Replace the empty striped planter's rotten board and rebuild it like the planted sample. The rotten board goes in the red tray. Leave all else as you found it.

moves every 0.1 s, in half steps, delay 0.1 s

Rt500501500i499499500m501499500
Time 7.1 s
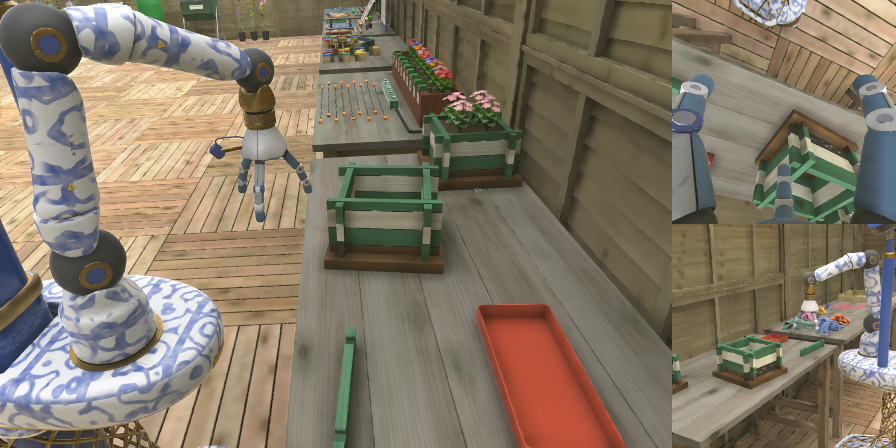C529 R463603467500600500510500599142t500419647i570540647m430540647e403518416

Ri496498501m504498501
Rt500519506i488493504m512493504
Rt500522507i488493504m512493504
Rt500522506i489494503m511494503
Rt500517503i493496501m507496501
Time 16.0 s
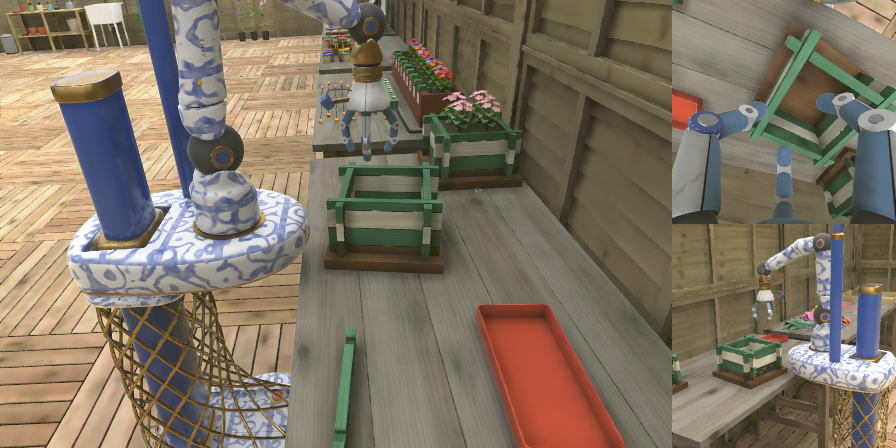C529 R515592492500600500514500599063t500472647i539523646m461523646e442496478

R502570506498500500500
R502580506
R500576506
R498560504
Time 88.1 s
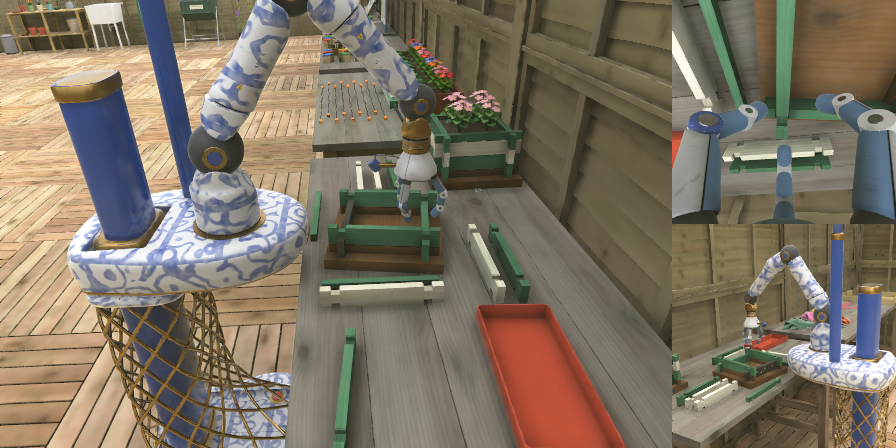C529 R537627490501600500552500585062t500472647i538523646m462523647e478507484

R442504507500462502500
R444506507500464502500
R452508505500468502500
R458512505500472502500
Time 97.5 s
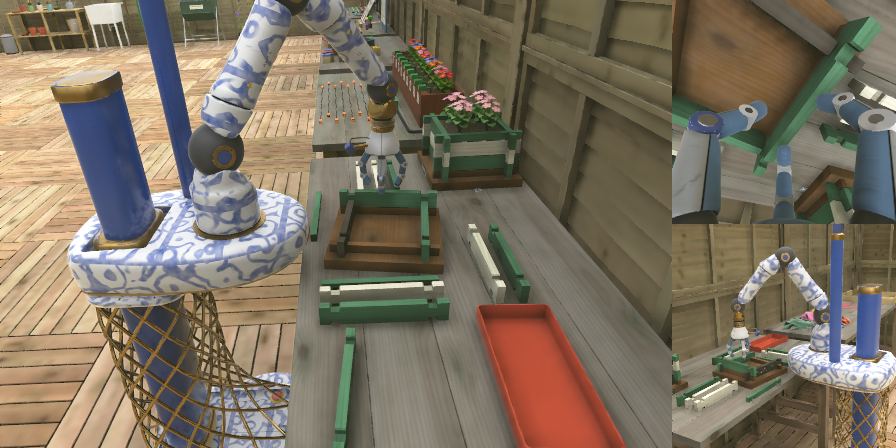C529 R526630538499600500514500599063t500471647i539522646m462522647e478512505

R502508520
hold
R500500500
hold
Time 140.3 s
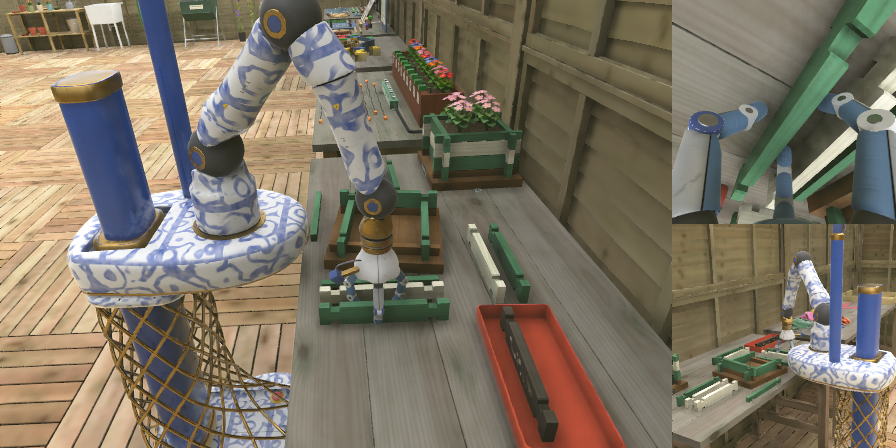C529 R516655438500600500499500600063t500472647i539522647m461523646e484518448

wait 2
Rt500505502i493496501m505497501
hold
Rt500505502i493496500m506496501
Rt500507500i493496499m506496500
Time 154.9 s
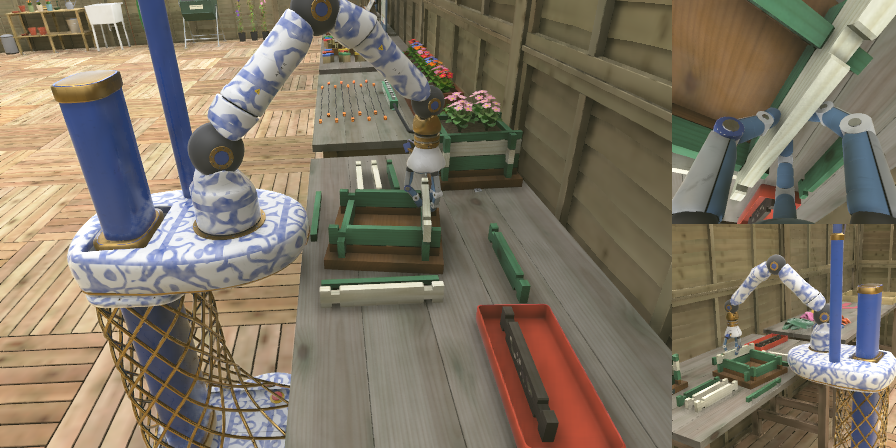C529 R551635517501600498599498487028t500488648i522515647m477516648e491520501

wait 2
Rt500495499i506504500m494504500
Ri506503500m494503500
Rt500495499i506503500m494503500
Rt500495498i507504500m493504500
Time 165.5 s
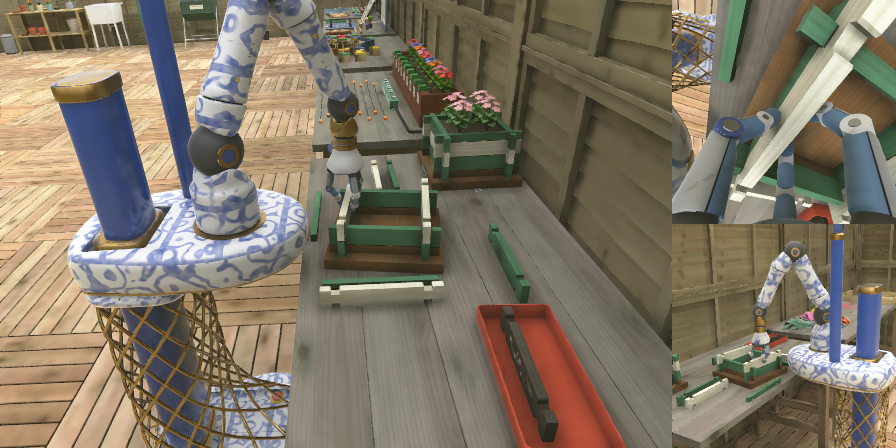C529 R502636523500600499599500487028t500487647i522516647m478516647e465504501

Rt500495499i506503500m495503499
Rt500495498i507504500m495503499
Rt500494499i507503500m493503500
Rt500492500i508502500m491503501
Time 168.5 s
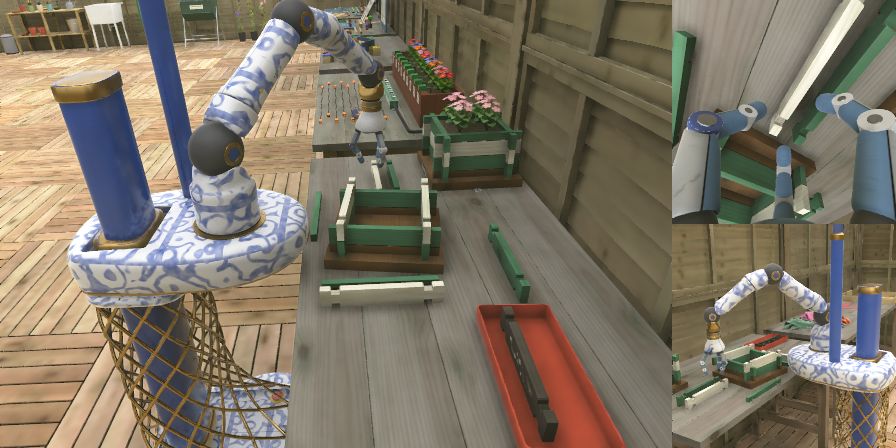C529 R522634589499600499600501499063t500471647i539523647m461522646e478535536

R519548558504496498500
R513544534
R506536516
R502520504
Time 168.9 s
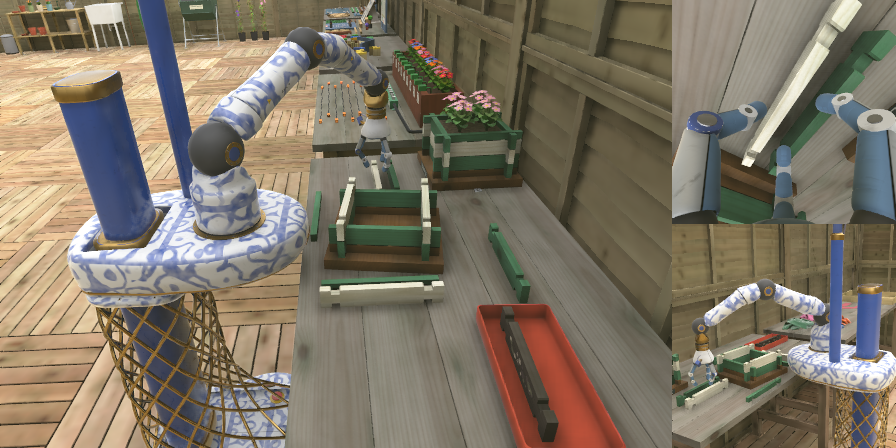C529 R525643600500600500600500501063t500471647i539523647m461522646e481546541

R502506502
hold
R500500498500500500500
R500502498
R500512498
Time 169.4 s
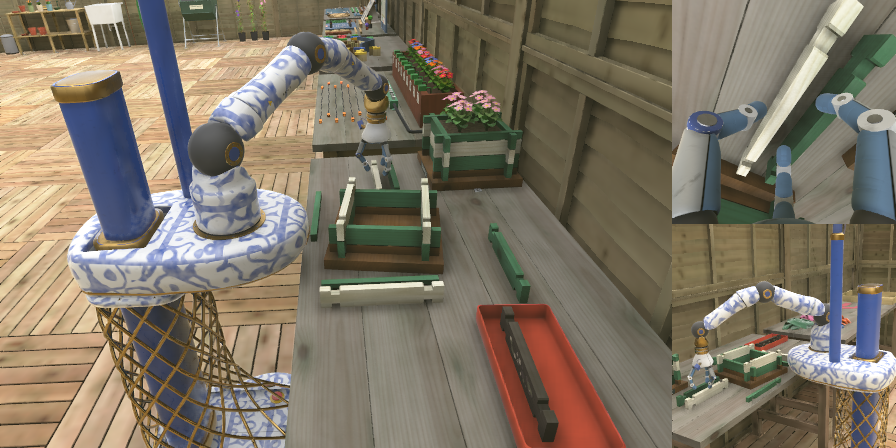C529 R525645600500600500600500501063t500471647i539523647m461522646e481547542

R500524500
R500534500
R498536500
R496534498
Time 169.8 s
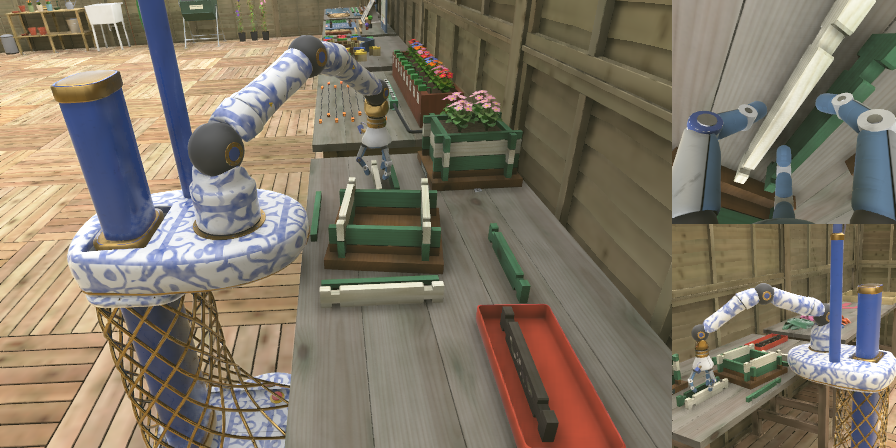C529 R525651600500600500600500501063t500471647i539523647m461522646e482551543

R494526498
R496514500500500500500
hold
hold
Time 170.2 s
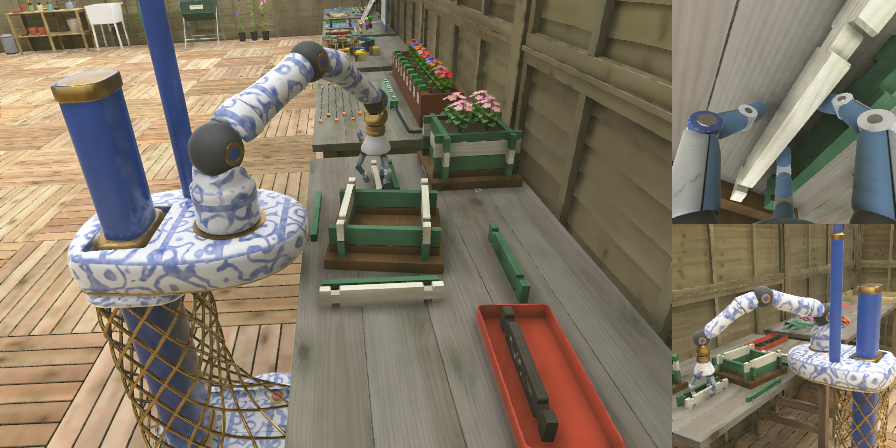C529 R525655600500600500600500501063t500471647i539523647m461522646e482552543

hold
Rt500505502i494496501m506497501
hold
Rt500505502i494496501m506497501
Rt500506501i493496500m507496500
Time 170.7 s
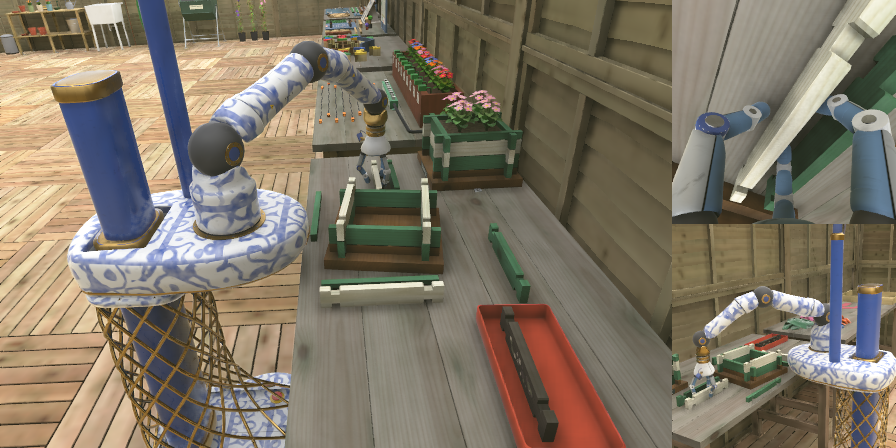C529 R525655600500600500600500501051t500476649i533519648m466519647e482552543

Rt500508500i493496500m507496500
Rt500509499i492496499m507496500
Rt500510498i493496499m507496499
Rt500507498
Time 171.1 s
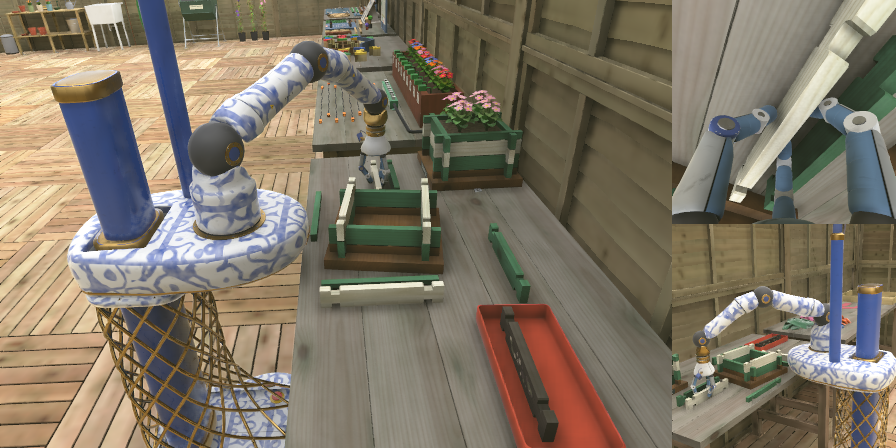C529 R525655600500600500600500501035t500485648i526515647m473516647e482552543

Rt500509497i496497499m506496499
Rt500513495i495495499m507494499
Rt500514494i494493498m506493498
Rt500515492i494491497m506490497
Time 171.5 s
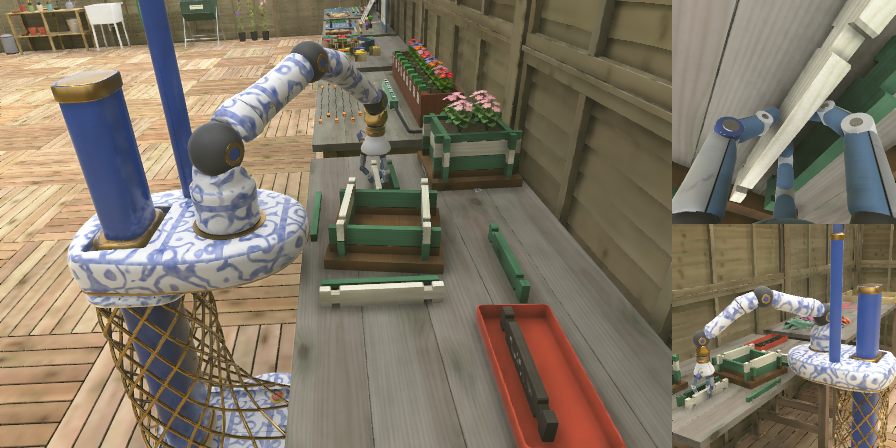C529 R525655600500600500600500501029t500488648i523516647m478516647e482552543

R500496498t500516491i495488497m504489497
R500482498
R500464494500496500500
R500444482500488500500
R499430470500480500500
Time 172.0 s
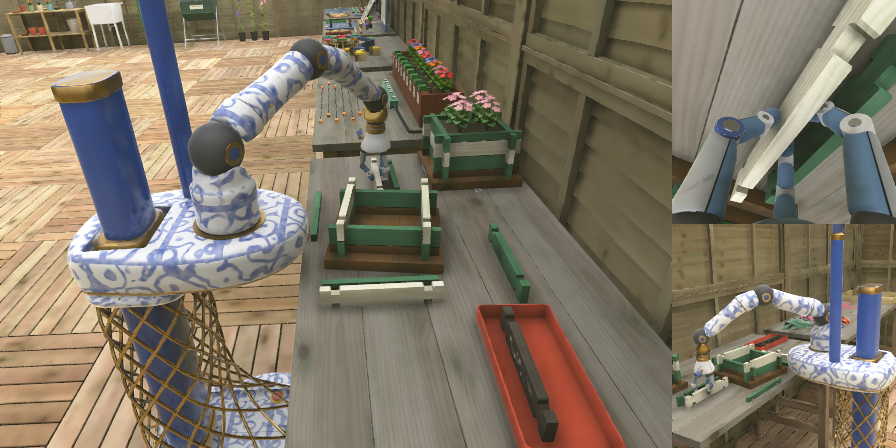C529 R525650599500600500600500503028t500488647i522516647m478516647e482547541

R501424458500472500500
R501424448498464500500
R501430444498462500500
R501434444498462502500
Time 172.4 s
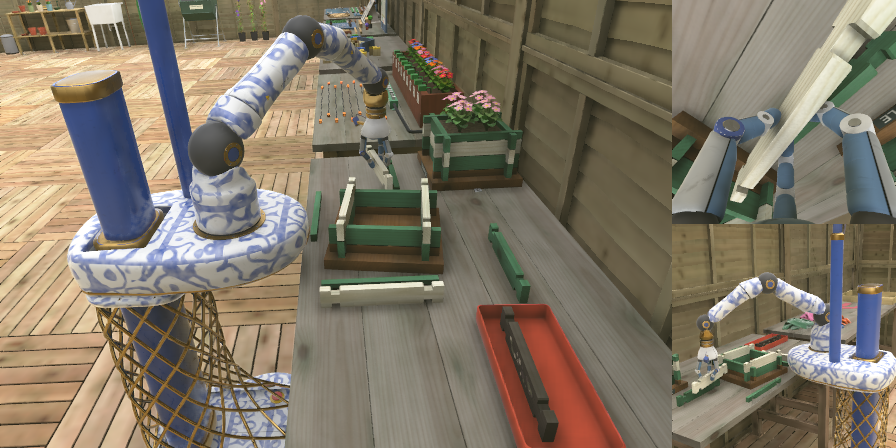C529 R525633588500600500596499528028t500488647i522516647m478516647e480532532

R501440444498462502500
R501446444498462500500
R501450444500462500500
R501452444500460502500
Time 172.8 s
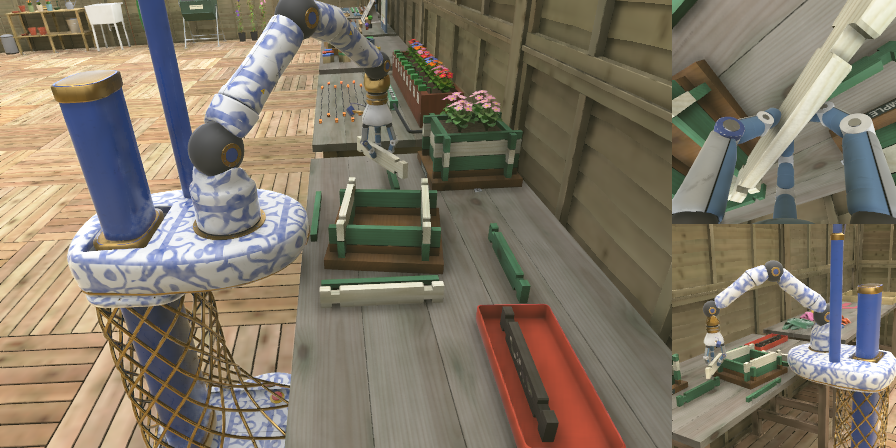C529 R525623578501600500586499550028t500488647i522516647m478516647e479521521

R503456442498462502500
R501460444498462500500
R501462444498462500500
R501466444498462500500
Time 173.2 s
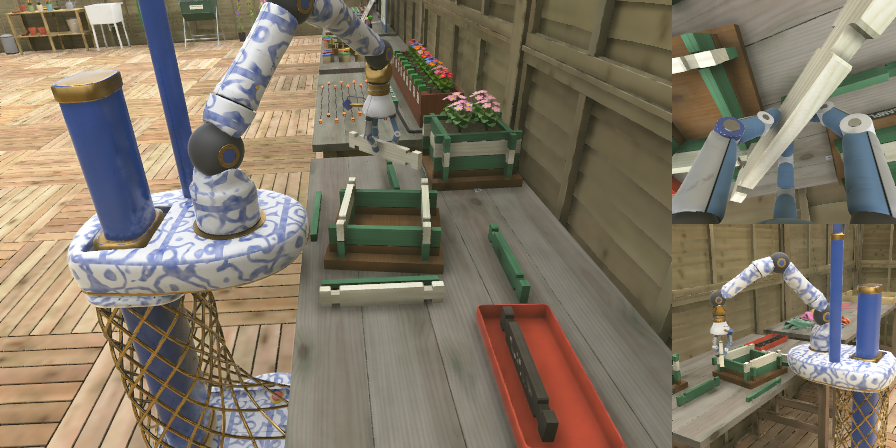C529 R525613565500600500566500575028t500488647i522516647m478516647e476514511

R501472444500462502500
R501476444500462502500
R501482442500462500500
R501488444498462500500
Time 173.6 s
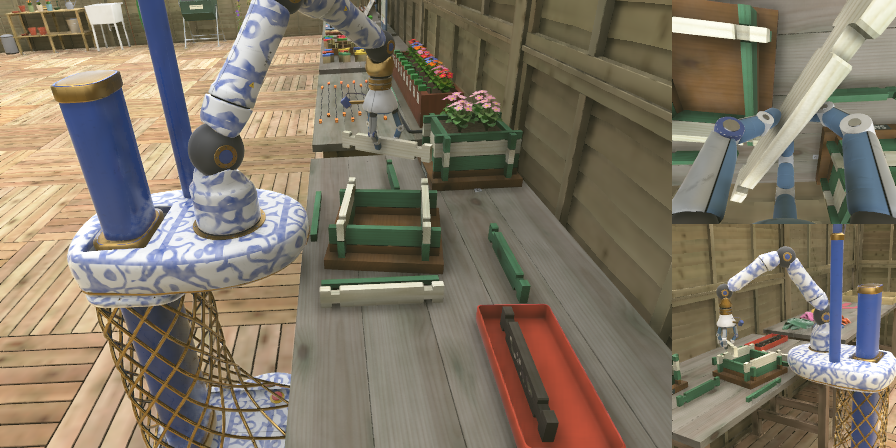C529 R525609555500600500546500589028t500488647i522516647m478516647e474509502

R501502446498464500500
R501516450498466500500
R501534458500472500500
R501546468500478502500
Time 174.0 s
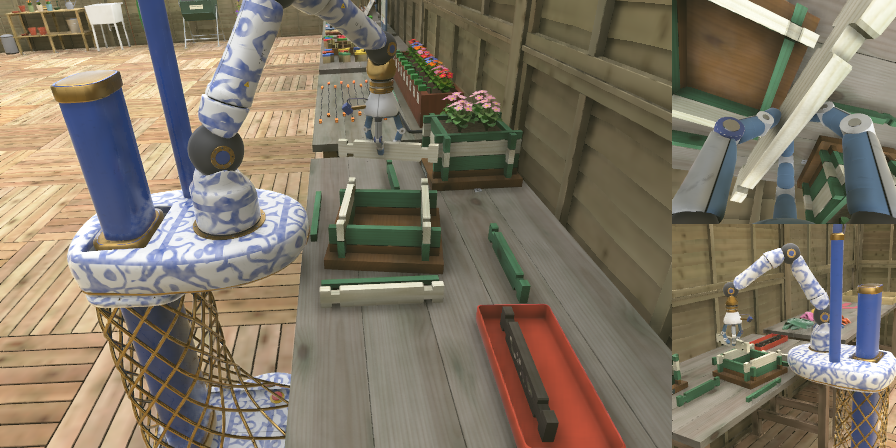C529 R526610544500600500522500598028t500488647i522516647m478516647e473507497

R500548482
R500538492500496500500
R500522498500498498500
hold
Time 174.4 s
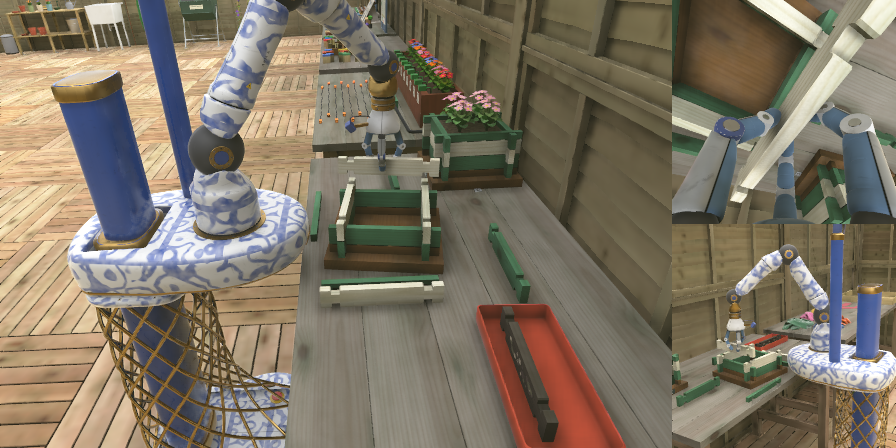C529 R526620540500600500514500599028t500488647i522516647m478516647e476509498

hold
R498498500
R498500500
R498510502
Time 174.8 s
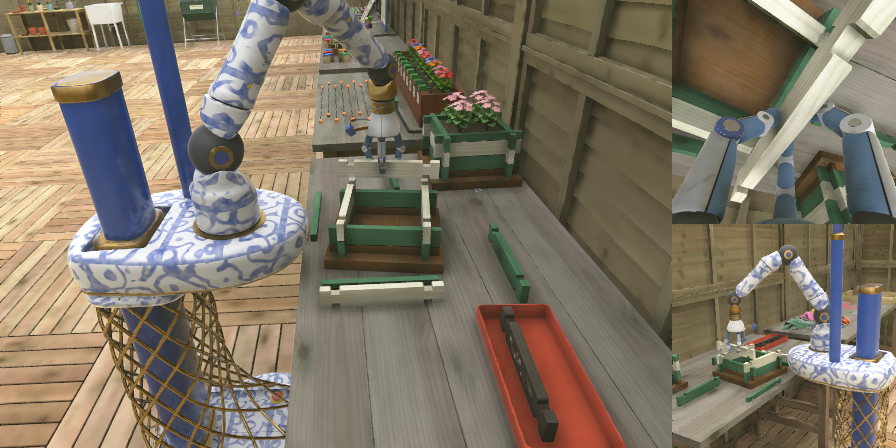C529 R526620540500600500514500599028t500488647i522516647m478516647e476509498

R498520504502500500500
R498522504
R498520502
R498520500
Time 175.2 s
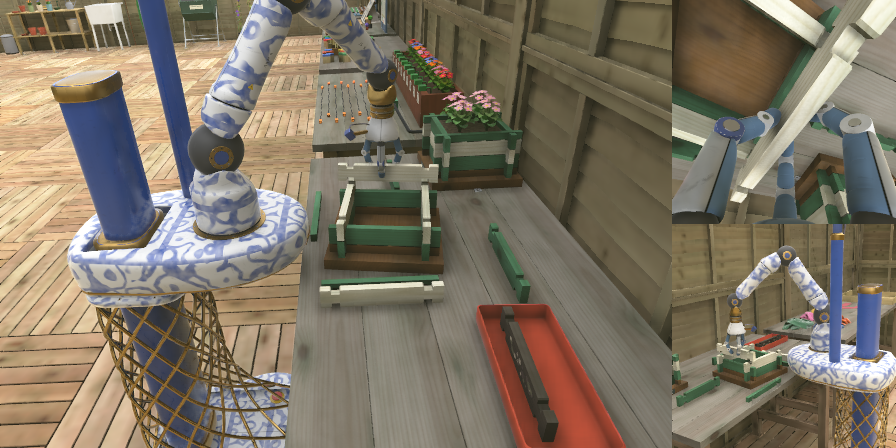C529 R525624541500600501514499599028t500488647i522516647m478516647e478510499

R500518500
R500516500
R500516500
R500516500
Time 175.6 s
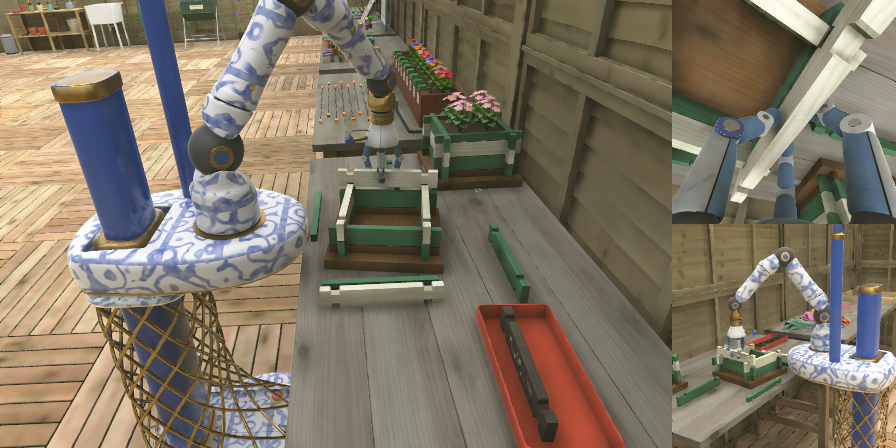C529 R525628541500600501514499599028t500488647i522516647m478516647e480512500

R500514498
R500508498
hold
R500500500
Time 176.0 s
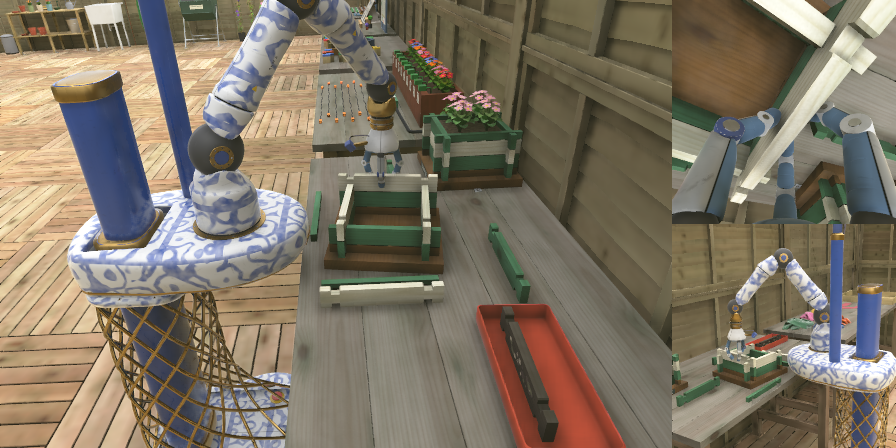C529 R525630541500600501514499599028t500488647i522516647m478516647e481512501

hold
Rt500495499i506503500m494503500
hold
Rt500495499m494503500
Rt500495498i506504500m493504500
Rt500495499i507503500m493503500
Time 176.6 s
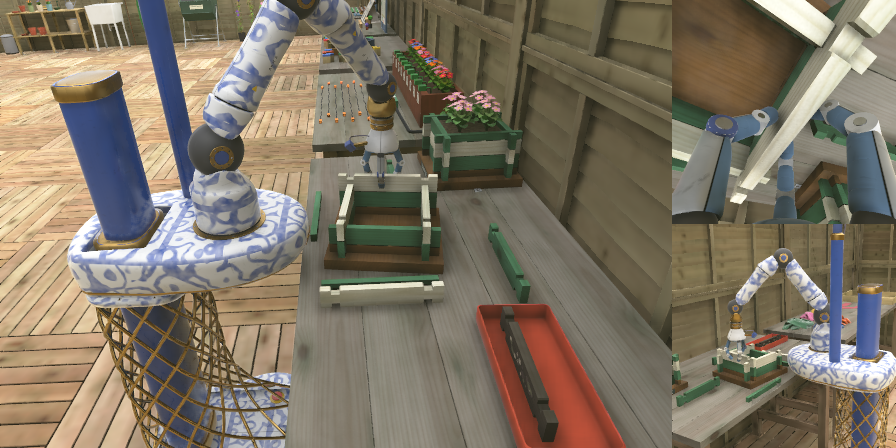C529 R525630541500600501514499599039t500483646i527518647m472519647e481512501

Rt500492500i507502500m493502500
Rt500490502i507502500m493502500
Ri506502499m494502499
Rt500496501
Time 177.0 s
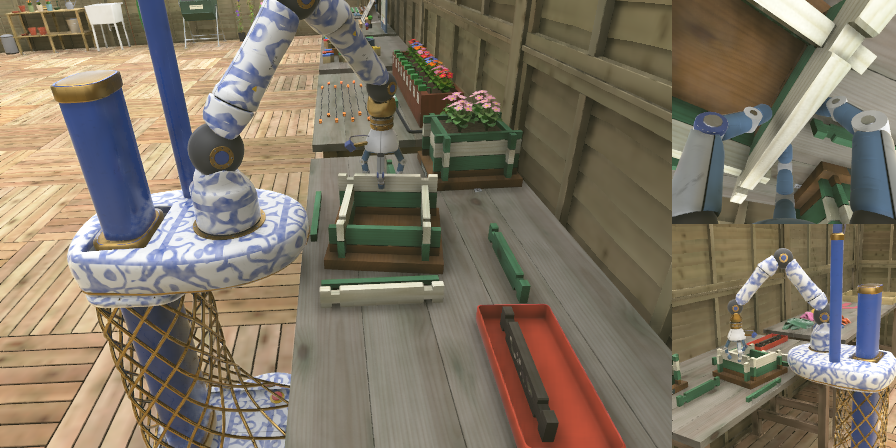C529 R525630541500600501514499599058t500473647i536522647m464522647e481512501

Rt500499500
Rm499500500
Ri501500500
hold
R500496500
R500482500
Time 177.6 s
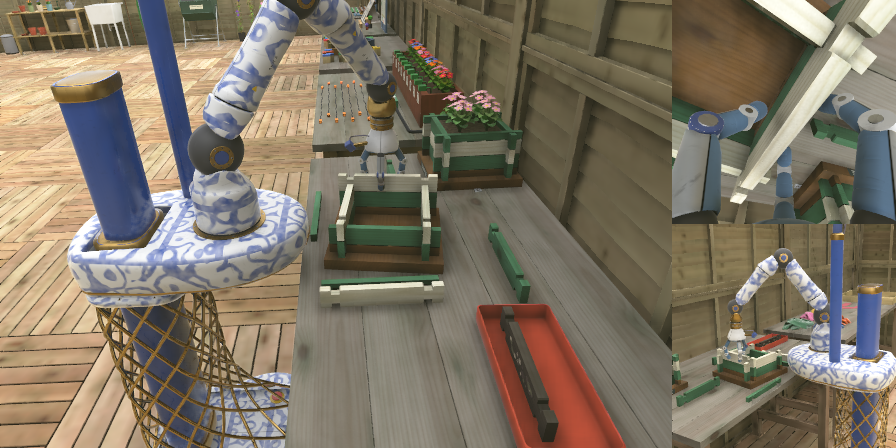C529 R525630541500600501514499599062t500472647i539522646m461523646e481512501

R500466498
R498456490500498500500
R498454480
R495464456500498500500
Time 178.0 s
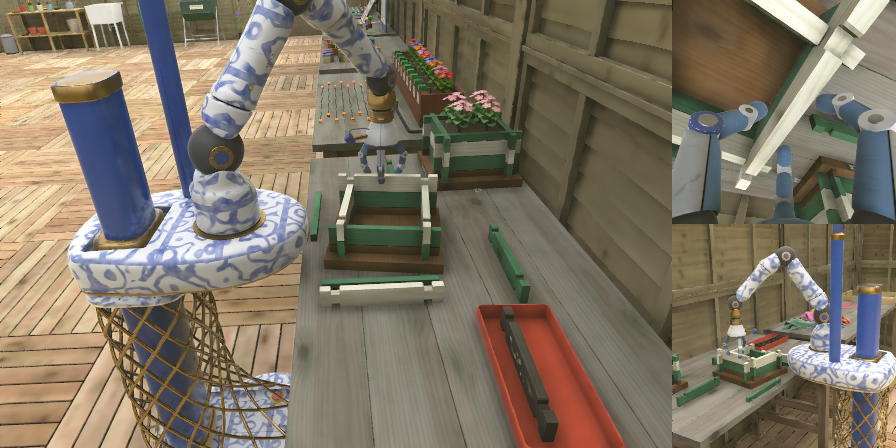C529 R525623540500600501513499599062t500472647i539522646m461523646e477509497

R493478430500496500500
R488492406
R488504394498496500500
R488514390498494502500
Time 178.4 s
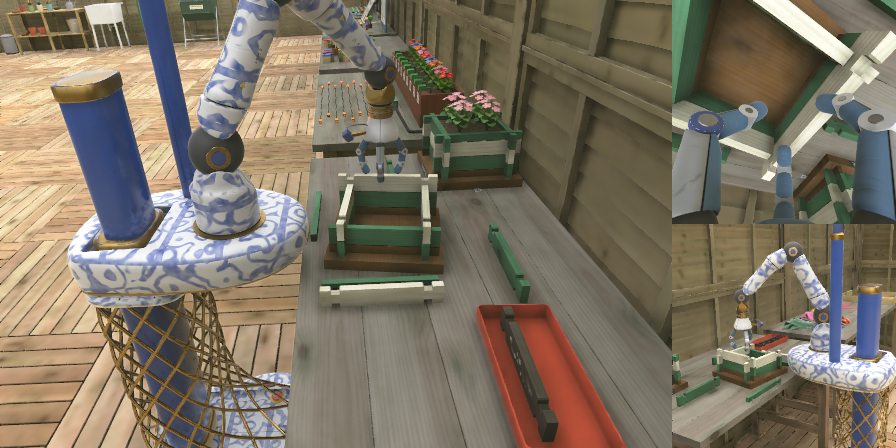C529 R523619524501600501511499599062t500472647i539522646m461523646e470504489

R488520390498494502500
R486524390500494500500
R486526392500494500500
R486530392498494500500
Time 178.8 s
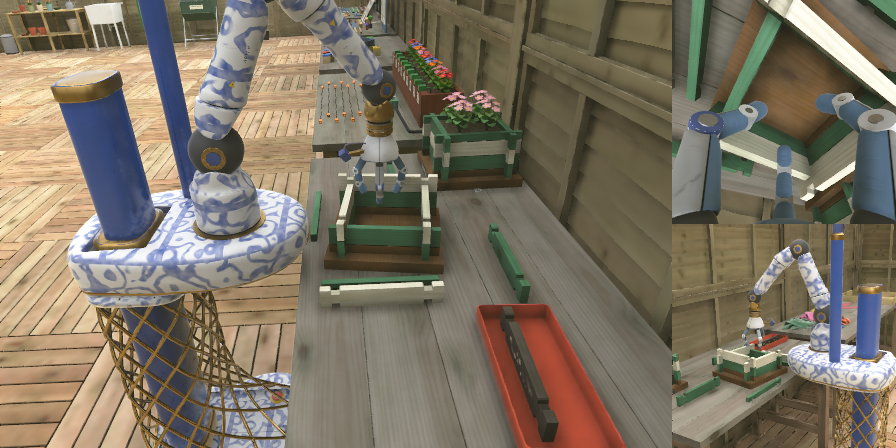C529 R521624501501600502507498600062t500472647i539522646m461523646e468502481

R488532392498494500500
R488536394498494500500
R488538394498496500500
R488540396498496500500
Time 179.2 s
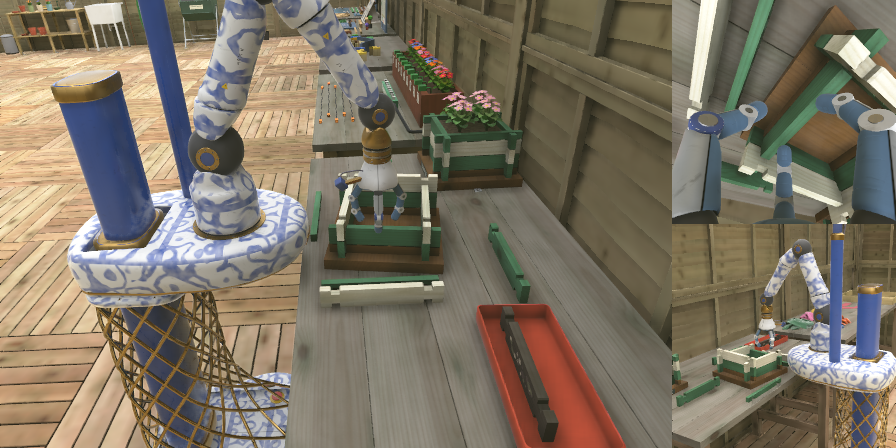C529 R518631479500600501502499600062t500472647i539522646m461523646e471504473

R488542400498496500500e529516461
R488542412498496500500e529520463
R491540426498496500500
R493534446
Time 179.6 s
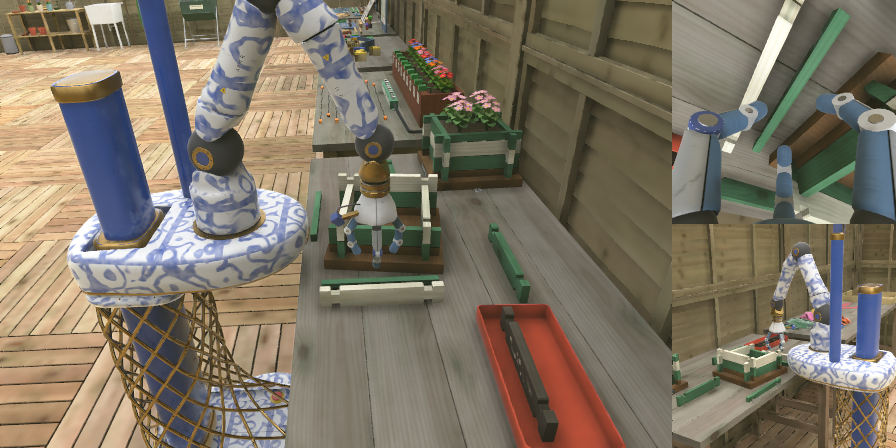C529 R516640459500600501499499600062t500472647i539522646m461523646e477508464

R497526468498498500500
R500516486
hold
hold
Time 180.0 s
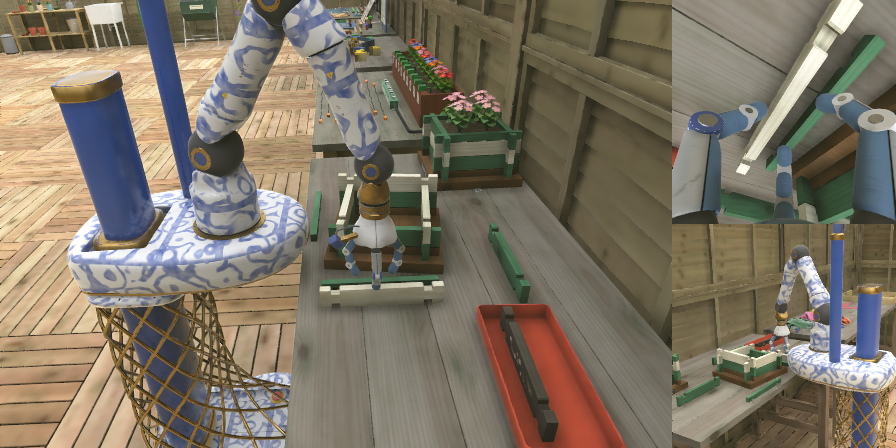C529 R516645453500600500498500600062t500472647i539522646m461523646e480510461

hold
hold
R500510500
R498524500500502500500
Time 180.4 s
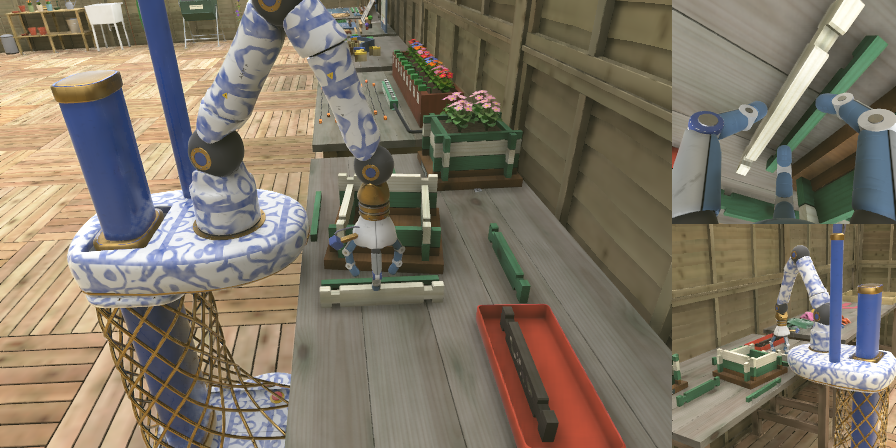C529 R516645453500600500498500600062t500472647i539522646m461523646e480510461

R500534498
R500538498
R500534496
R500526494
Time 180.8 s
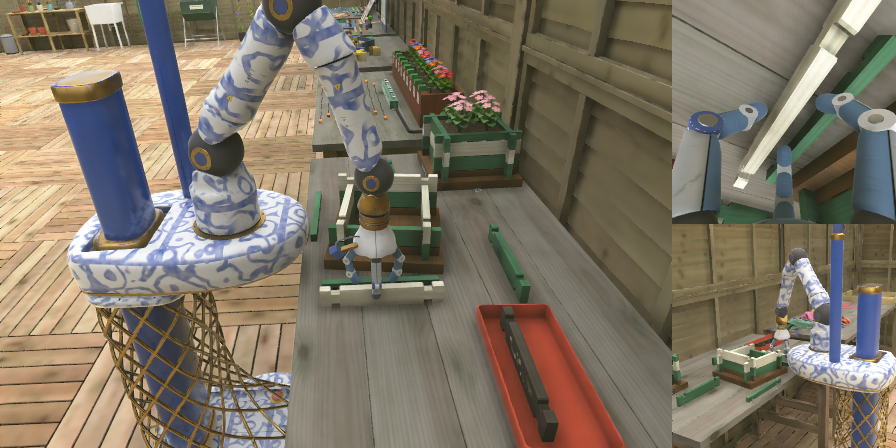C529 R516652453500600500499500600062t500472647i539522646m461523646e486515459

R498514496
hold
hold
hold
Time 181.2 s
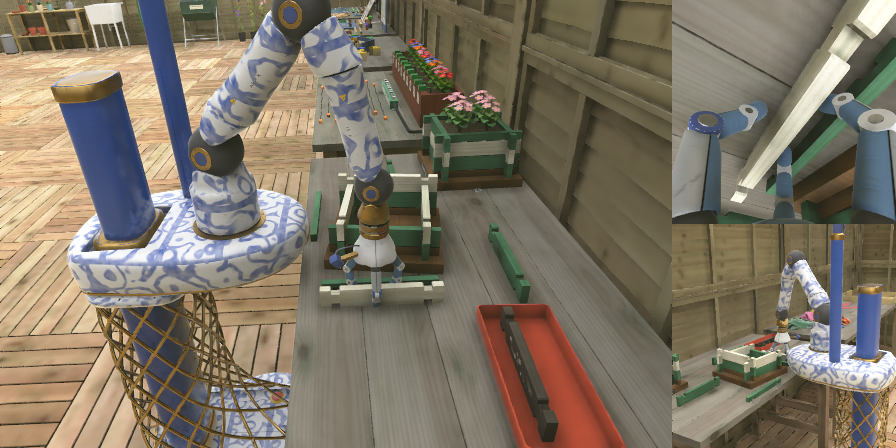C529 R515655452500600500499500600062t500472647i539522646m461523646e487516458

Rt500505502i495497501m505496501
hold
Rt500505502i494497501m506496501
Rt500507500i494496500m507497500
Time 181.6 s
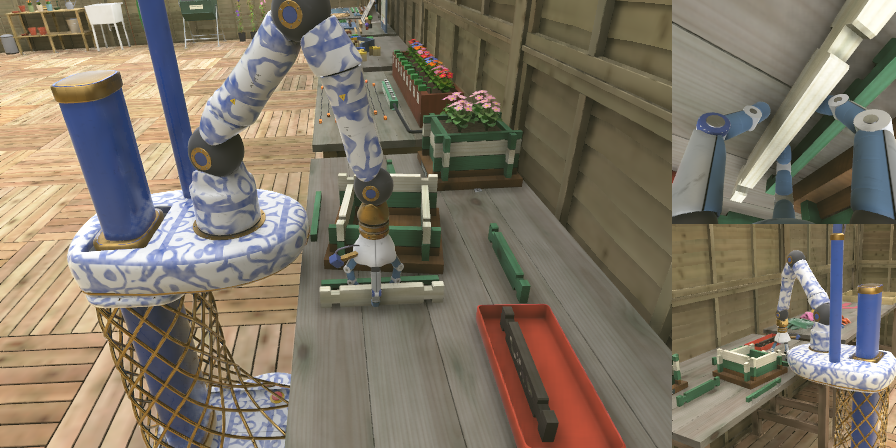C529 R515655452500600500499500600052t500476649i534520647m466519647e487516458

Rt500508499i493496500m507496500
Rt500509499i493496500m507496500
Rt500509498i493496499m507496499
Ri494497499
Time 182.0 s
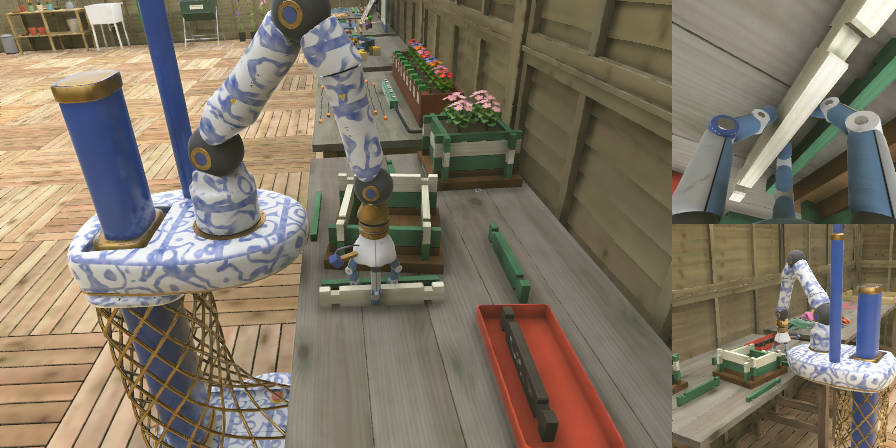C529 R515655452500600500499500600035t500485648i527516647m473516647e487516458

Rt500509497i494496499m506496499
Rt500511496i494495499m507494498
Rt500512496i495493499m506493498
Rt500513495i496491499m505491498
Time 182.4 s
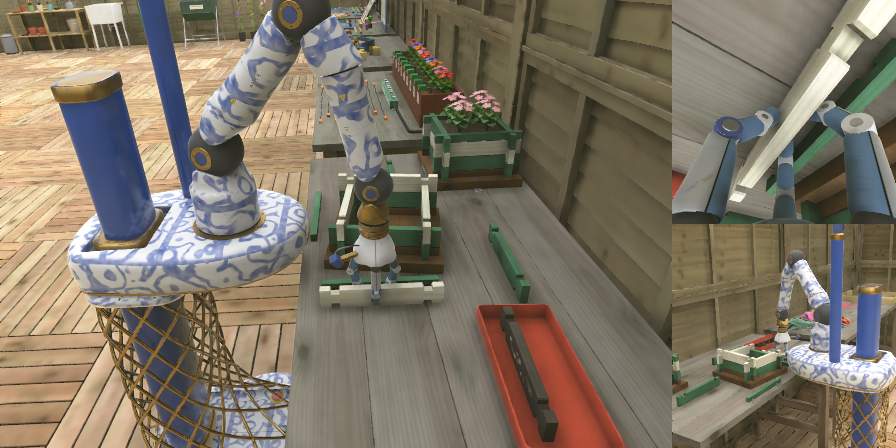C529 R515655452500600500499500600029t500488648i523516647m478516647e487516458

R500496500t500514493i496489498m504489497
R500484500t500516491i496489497
R502466504
R502446514
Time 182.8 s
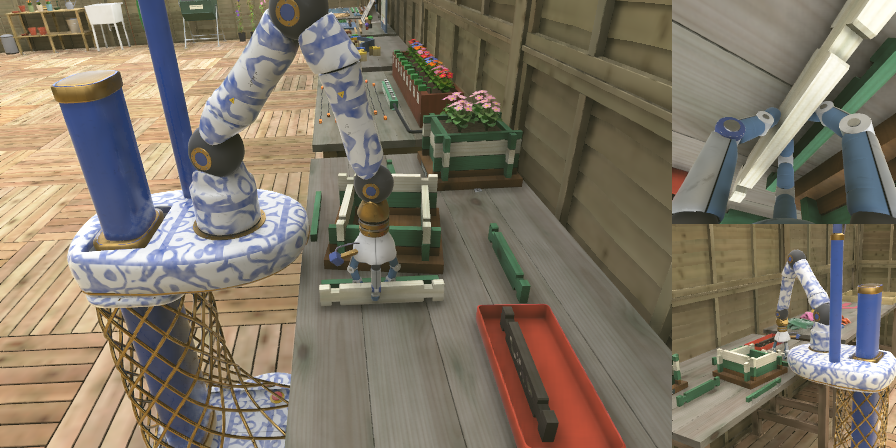C529 R515651452500600500499500600028t500488648i522515647m478516647e485514459

R502428526500502500500
R505418542500506500500
R505414554500506500500
R507416566500508500500
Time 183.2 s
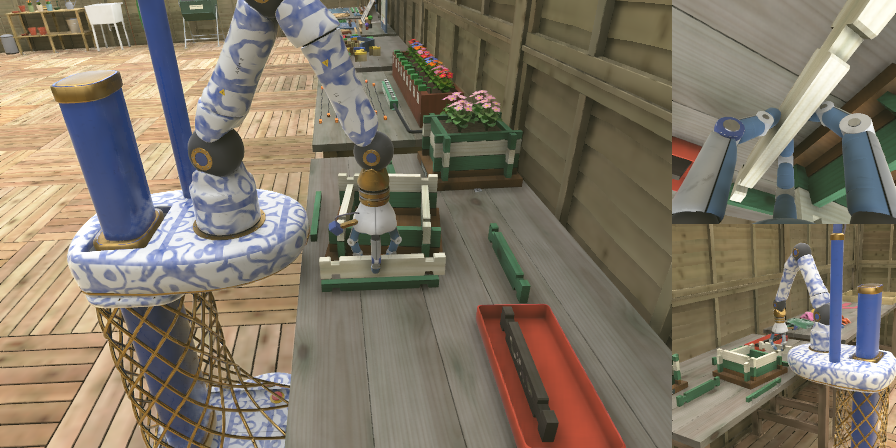C529 R516635460500600500502500600028t500488648i522515647m478516647e472505467

R507420572500508500500
R509426578500508502500
R510434582502508502500
R510446584502510500500
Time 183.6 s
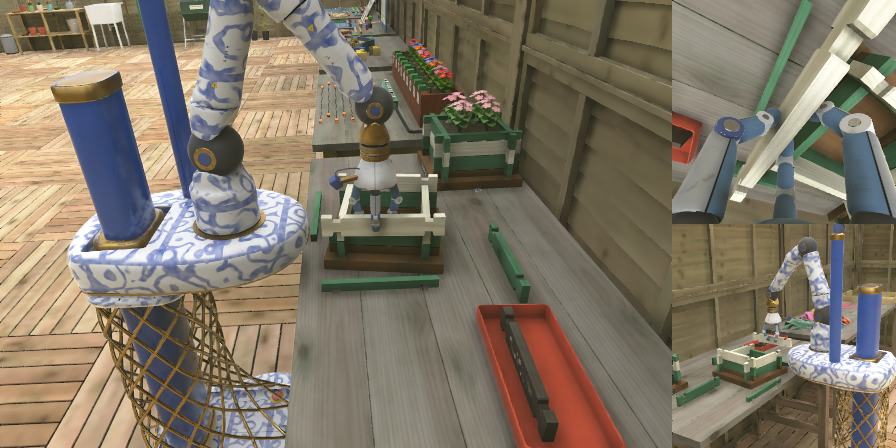C529 R518619476500600499508501600028t500488648i522515647m478516647e460500475

R507462578502510500500
R507486566
R507508550502504500500
R505524530
